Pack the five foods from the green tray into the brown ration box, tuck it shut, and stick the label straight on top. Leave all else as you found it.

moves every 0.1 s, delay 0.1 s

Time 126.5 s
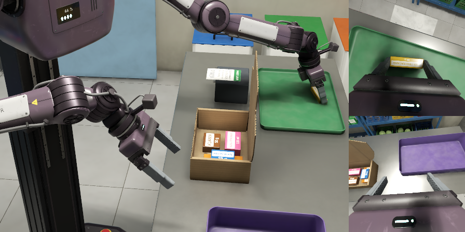C534 R500683467570571492488500401110e379648449 L624735627537593504511499401089e525651597

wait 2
L498479500501500499490
L497460501
L492454499500500501500
L485458499
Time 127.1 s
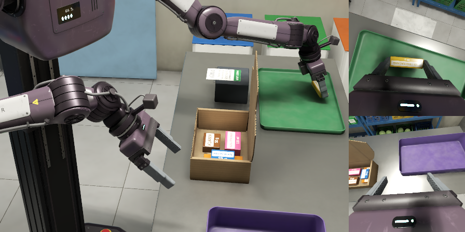C534 R500683467570571492488500401110e379648449 L624727627538592504511500401089e522655593

L473469498502501502500
L460480497503501503500e471523494
L447489496502501504500
L438495495503502505500
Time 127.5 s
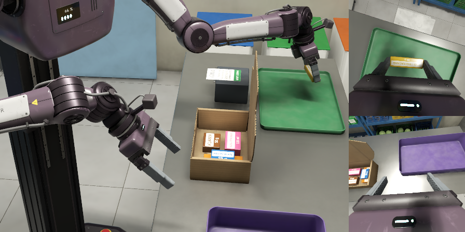C534 R500683467570571492488500401110e379648449 L613713626535593506510503401089e512663590

L435499495503502505500
L435499496503502505500
L435499496503502505500
L434499495503502506500
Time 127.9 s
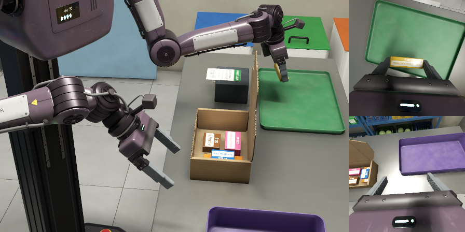C534 R500683467570571492488500401110e379648449 L582712624528595511507509401089e482676597

L435499495503502506500
L436500495503502505500
L441500490502503504500
L448499483501503503500e458488527
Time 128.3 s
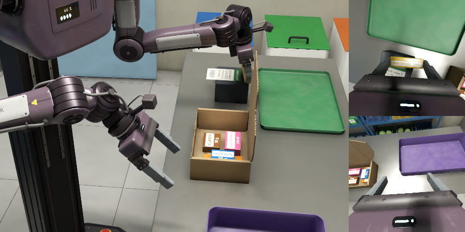C534 R500683467570571492488500401110e379648449 L557712622523596514504514401089e463676608

L460500474500502502500e469487526
L472501465499503500500e479488521
L484501455497504498500
L494500446496503496500
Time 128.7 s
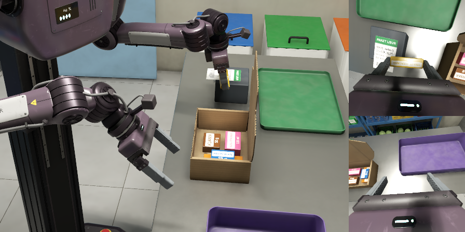C534 R500683467570571492488500401110e379648449 L539712608522597514498514401089e447670619

L501500440495503495500
L505500438494504495500
L506500436493504495500
L506500436493504494500
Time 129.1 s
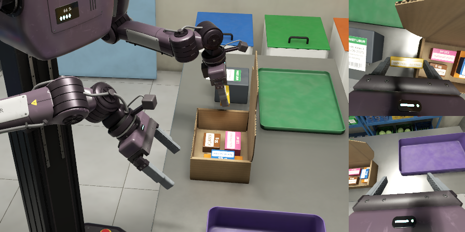C534 R500683467570571492488500401110e379648449 L540712581529595506494508400089e458671623

L506499439494504494500
L505498445495504495500
L503498467496502497500
hold
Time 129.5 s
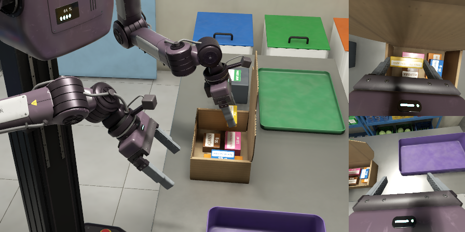C534 R500683466570571492488500401110e379648449 L543713556537593497489501401089e468673619

hold
L500499501
L500501500
L501512500
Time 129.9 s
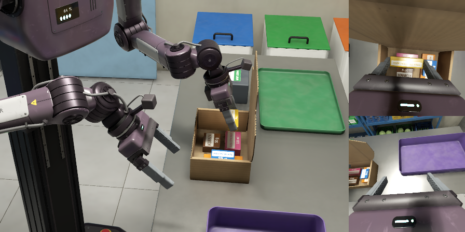C534 R500683467570571492488500401110e379648449 L543712555537593496489500401089e467674618

L501524501
L499529501500500499500
L498528501
L499520501
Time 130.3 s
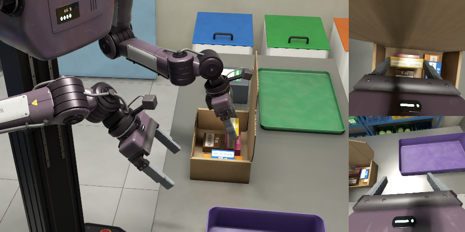C534 R500683466570571492488500401110e379648449 L543723555537593496489500401089e451675603

L499512501500500500511
L499506502
hold
hold
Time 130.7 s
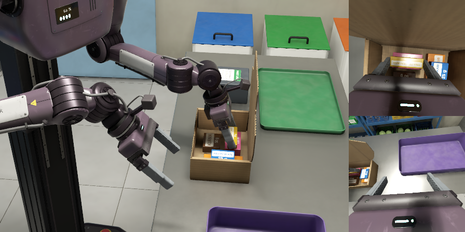C534 R500683466570571492488500401110e379648449 L543728555537593496489500401094e448675601

hold
hold
R499495496501494497491 L500485501
R499491490502487494474 L499470500500502500479
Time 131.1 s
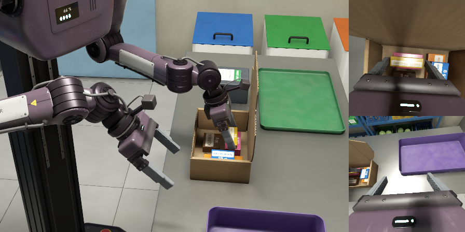C534 R500683466571571493490501401110e379648449 L543727555537593496489500401100e448675601

R498487485503481492500 L492466497500508500500
R498483482504476490460 L484469494500515501460
R496481480504475488460 L477475492501522502460
R495481479504475488460 L474479490501525502460
